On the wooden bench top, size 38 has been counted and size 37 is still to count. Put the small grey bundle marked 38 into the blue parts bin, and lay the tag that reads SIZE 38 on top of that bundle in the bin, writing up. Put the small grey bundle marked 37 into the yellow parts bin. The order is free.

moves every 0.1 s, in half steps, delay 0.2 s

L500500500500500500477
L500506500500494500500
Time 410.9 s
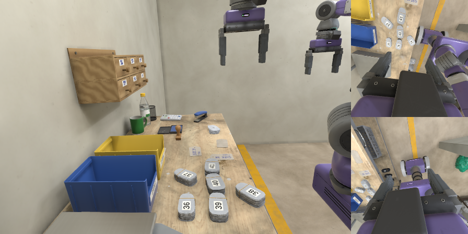C518 R649532464500600500600500491094e685485400 L546513395500600500600500491094e605475355

L500514500502484499500
L501526497504470500500
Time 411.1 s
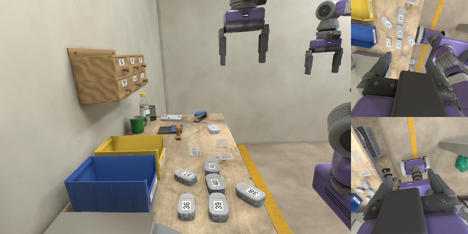C518 R649532464500600500600500491094e685485400 L546513395500600500600500492094e605475355

L502538495504456500500
L502546493504446500500
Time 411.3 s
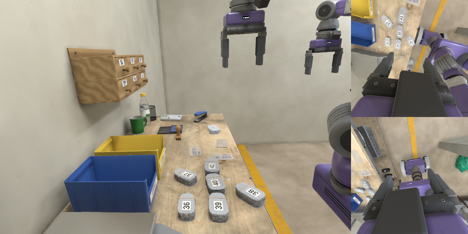C518 R649532464500600500600500491094e685485400 L546515395500600501600500500075e606475355

L500548496505442502500
L500552496505440502500e535500514
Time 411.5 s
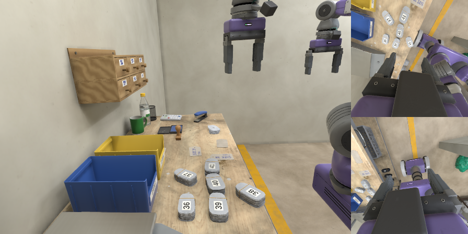C518 R649532464500600500600500491094e685485400 L546519394500600502598500518071e609475355

L502552495505440502500
L500552494506440504500
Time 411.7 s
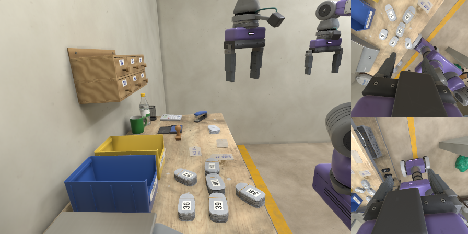C518 R649532464500600500600500491094e685485400 L546525394498600504592500539071e612475356

L500550494506440504500
L499550492504440505500
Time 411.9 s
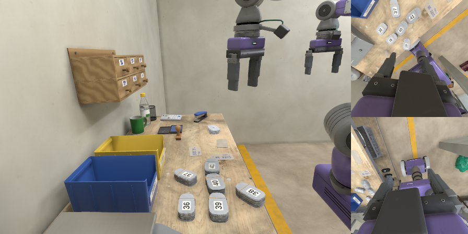C518 R649532464500600500600500491094e685485400 L546530393496600505581500558071e615475358

L499550492504440505500e531502531
L502550493505440507500
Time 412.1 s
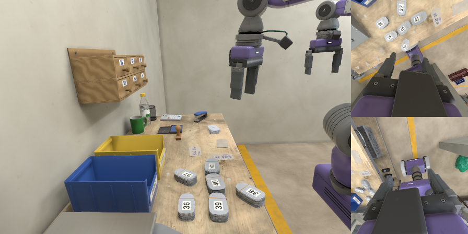C518 R649532464500600500600500491094e685485400 L546536392493600506566500575071e619475359

L502550493503440507500
L499550492502440506500
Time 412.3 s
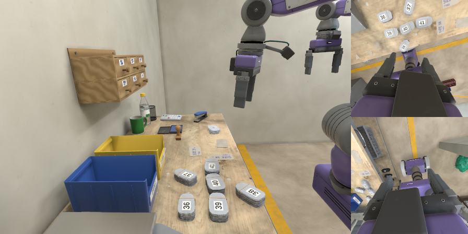C518 R649532464500600500600500491094e685485400 L546541392490599506547500588071e622475362

L499548492502440506500
L501546491500440506500
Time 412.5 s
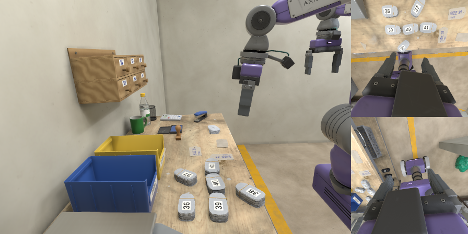C518 R649532464500600500600500491094e685485400 L546547391486599504527500596071e625476366

L501546491500440506500e510504554
L501546491500440504500
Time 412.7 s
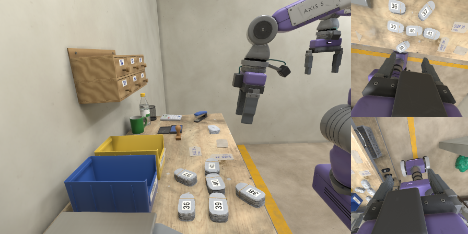C518 R649532464500600500600500491094e685485400 L546552390483599501505500600071e626476370

L500546489498438505500
L500546489498440505500
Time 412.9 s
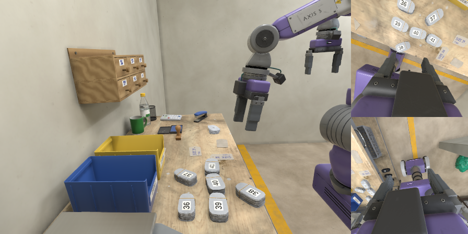C518 R649532464500600500600500492094e685485399 L546557389481598497482500598071e627477375

L503544490498440505500
L505544490498440505500e479504534
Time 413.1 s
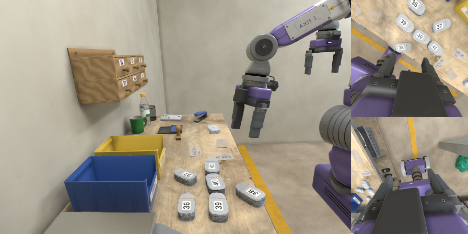C518 R649532464500600500600500491094e685484399 L546562388481598491460500592071e627477381

L503542490497440503500e469498514
L503542490497440503500e458494503
